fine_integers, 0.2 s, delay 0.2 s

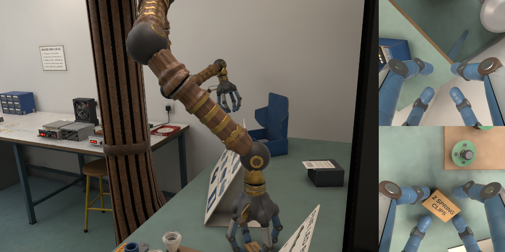R 285 -738 18, 0 0 -100, -18 98 0, 64, tips 0 -42 179, 41 0 179, 0 42 179, -42 0 179. L 486 383 167, 16 -32 -93, -78 53 -32, 49, tips 0 35 179, 34 0 179, 0 -34 179, -35 0 179. Base. Camera 36 -1544 629, 9 96 -27, 99 -11 -5
28544,-73828,1820,2842,-31255,-8,6420,0,-4182,17895,4141,13,17899,-29,4198,17884,-4172,-33,17875,48625,38339,16733,-14082,27482,-5723,4932,0,3490,17882,3408,21,17902,-27,-3402,17893,-3474,-9,17908,0,0,0

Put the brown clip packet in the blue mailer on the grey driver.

28521,-73803,1659,2841,-31254,-15,4111,0,-3426,17676,3136,13,17610,-25,3168,17560,-3206,-33,17582,48643,38329,16742,-14083,27482,-5720,4959,0,3496,17886,3447,20,17916,-27,-3440,17908,-3451,-9,17937,8,5,-1
